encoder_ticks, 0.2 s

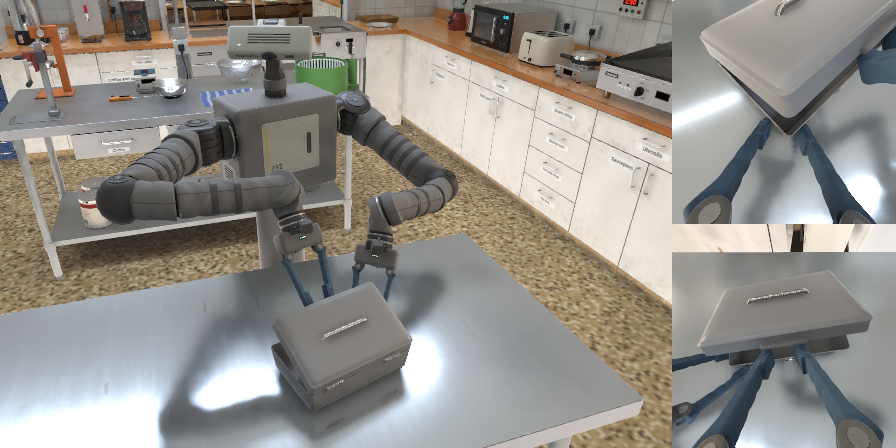R joints 93 50 -94 125 -153 94 51, 560 -190 117, 59 0 -81, 1 -100 0, 32. L joints 63 21 -70 100 -150 83 -3, 575 -70 33, 36 -45 -82, -78 -62 0, 41. Camera 1369 -667 826, -74 47 -48, 54 84 0
3104,2621,973,3474,302,3120,2626,32,2764,2284,1250,3188,339,2996,2019,41

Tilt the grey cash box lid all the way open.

3148,2605,990,3426,359,3124,2580,32,2764,2283,1250,3187,339,2996,2020,41
